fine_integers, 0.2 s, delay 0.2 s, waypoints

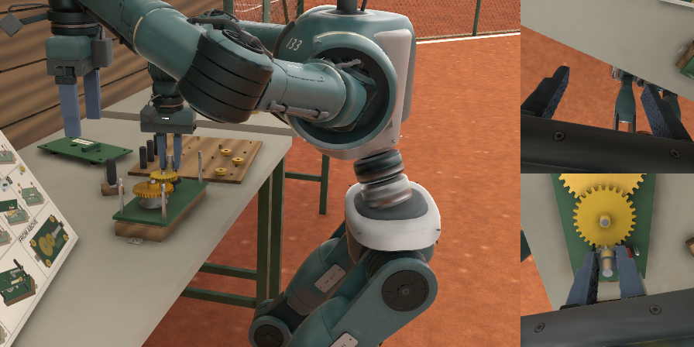R 382 -94 105, 0 -1 -100, 100 -4 0, 20. L 417 322 317, 0 0 -100, 0 -100 0, 80. Base. Camera 118 1154 559, 5 -93 -35, -100 -6 2
38163,-9409,10513,22548,21757,-149,2049,41653,32195,31687,31404,33,-53,8000,0,0,0

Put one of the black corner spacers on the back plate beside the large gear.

38541,-10163,12935,22732,21735,-172,2407,41638,32211,31655,31404,33,6,8000,-45,0,-2
